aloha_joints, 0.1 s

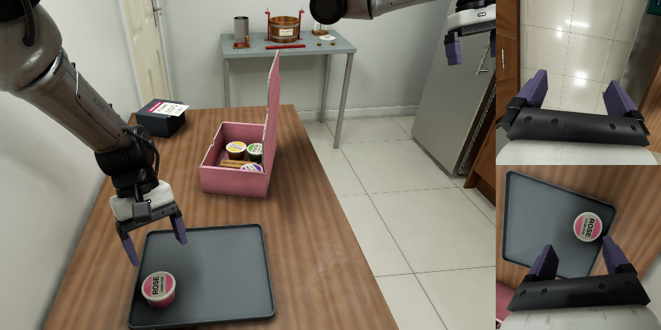R joints -28 59 -72 93 -45 -52 151, -28 -437 947, 35 -24 -91, -56 -83 0, 75. L joints 1 11 -4 108 27 -86 126, 451 219 1140, 33 -30 -89, -86 -49 -15, 94. Torso joints 733. Base. Camera 284 -740 1401, -34 74 -58, 92 40 -1
[0.015, 0.193, -0.061, 1.887, 0.468, -1.497, 2.207, 1.00, -0.483, 1.034, -1.251, 1.619, -0.783, -0.912, 2.627, 0.79, 0.733, 0.000, 0.000, 0.000]

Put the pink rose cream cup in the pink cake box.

[0.014, 0.194, -0.061, 1.887, 0.468, -1.497, 2.207, 1.00, -0.488, 1.054, -1.227, 1.578, -0.780, -0.863, 2.690, 0.79, 0.733, 0.000, 0.000, 0.000]
